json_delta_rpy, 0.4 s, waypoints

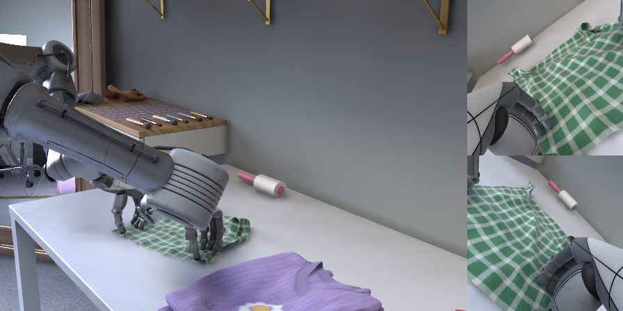R 631 -103 17, 2 1 -100, 87 50 3, 33, tips 14 23 134, 25 73 136, 6 72 135, -11 72 132. L 559 126 17, 2 0 -100, -99 -15 -2, 32, tips 14 -24 134, 25 -73 135, 6 -72 135, -11 -73 131. Base. Camera -36 -1207 588, 55 80 -26, 82 -57 0

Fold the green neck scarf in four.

{"right": {"position": {"x": 0.3, "y": 0.1, "z": -2.0}, "rotation": {"roll": 0.2, "pitch": -0.1, "yaw": -0.1}, "grip": 0.17, "thumb": {"thumb_x": 1.2, "thumb_y": 6.0, "thumb_z": 0.1}, "index": {"index_x": 0.0, "index_y": -9.4, "index_z": 0.1}, "middle": {"middle_x": 0.0, "middle_y": -8.3, "middle_z": 0.0}, "ring": {"ring_x": 0.0, "ring_y": -9.9, "ring_z": 0.1}}, "left": {"position": {"x": 0.6, "y": 0.5, "z": -2.1}, "rotation": {"roll": 0.0, "pitch": -0.3, "yaw": 0.1}, "grip": 0.16, "thumb": {"thumb_x": 1.3, "thumb_y": -7.9, "thumb_z": 0.1}, "index": {"index_x": 0.0, "index_y": 8.0, "index_z": 0.0}, "middle": {"middle_x": 0.0, "middle_y": 8.3, "middle_z": 0.0}, "ring": {"ring_x": 0.0, "ring_y": 8.3, "ring_z": 0.0}}}
